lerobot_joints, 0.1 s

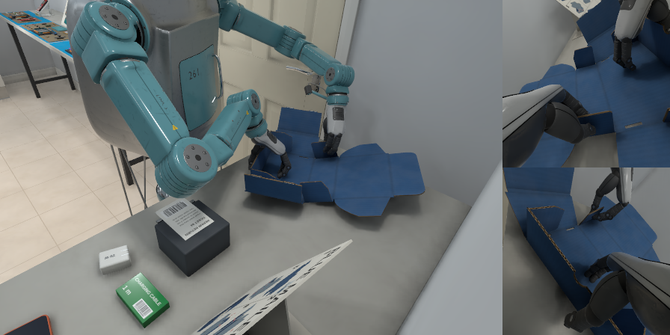R joints 52 24 -85 121 24 -90 75, 337 -25 25, -18 -4 -98, 95 26 -18, 73, tips 15 3 124, 21 93 125, 4 91 125. L joints 67 35 -77 86 80 -58 -20, 494 112 54, -9 10 -99, -39 91 12, 0, tips 13 -40 124, 19 -51 124, 6 -55 126. Torso joints 361. Base. Camera 518 -746 555, -24 78 -58, 95 32 3
{"right_j1.pos": 52.1, "right_j2.pos": 24.5, "right_j3.pos": -85.0, "right_j4.pos": 120.6, "right_j5.pos": 23.9, "right_j6.pos": -90.0, "right_j7.pos": 75.0, "right_grip.pos": 77, "right_thumb_x.pos": 15.3, "right_thumb_y.pos": 3.4, "right_thumb_z.pos": 124.3, "right_index_x.pos": 20.9, "right_index_y.pos": 93.0, "right_index_z.pos": 124.7, "right_middle_x.pos": 4.0, "right_middle_y.pos": 90.8, "right_middle_z.pos": 124.5, "left_j1.pos": 67.3, "left_j2.pos": 34.7, "left_j3.pos": -77.1, "left_j4.pos": 86.2, "left_j5.pos": 80.4, "left_j6.pos": -57.6, "left_j7.pos": -20.2, "left_grip.pos": 0, "left_thumb_x.pos": 13.2, "left_thumb_y.pos": -40.4, "left_thumb_z.pos": 123.7, "left_index_x.pos": 19.0, "left_index_y.pos": -50.9, "left_index_z.pos": 123.9, "left_middle_x.pos": 6.3, "left_middle_y.pos": -54.9, "left_middle_z.pos": 126.0, "t1.pos": 361.3, "forward.pos": 0.0, "left.pos": 0.0, "turn_left.pos": 0.0}

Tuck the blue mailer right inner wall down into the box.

{"right_j1.pos": 51.7, "right_j2.pos": 24.2, "right_j3.pos": -85.2, "right_j4.pos": 118.9, "right_j5.pos": 25.8, "right_j6.pos": -89.9, "right_j7.pos": 74.3, "right_grip.pos": 75, "right_thumb_x.pos": 15.5, "right_thumb_y.pos": 3.7, "right_thumb_z.pos": 124.4, "right_index_x.pos": 20.7, "right_index_y.pos": 91.3, "right_index_z.pos": 125.5, "right_middle_x.pos": 3.9, "right_middle_y.pos": 91.3, "right_middle_z.pos": 125.0, "left_j1.pos": 65.5, "left_j2.pos": 39.7, "left_j3.pos": -78.2, "left_j4.pos": 98.4, "left_j5.pos": 67.4, "left_j6.pos": -51.9, "left_j7.pos": -11.3, "left_grip.pos": 0, "left_thumb_x.pos": 19.8, "left_thumb_y.pos": -70.4, "left_thumb_z.pos": 108.7, "left_index_x.pos": 19.9, "left_index_y.pos": -33.9, "left_index_z.pos": 114.9, "left_middle_x.pos": 5.1, "left_middle_y.pos": -41.0, "left_middle_z.pos": 118.8, "t1.pos": 361.0, "forward.pos": 0.0, "left.pos": 0.0, "turn_left.pos": 0.0}
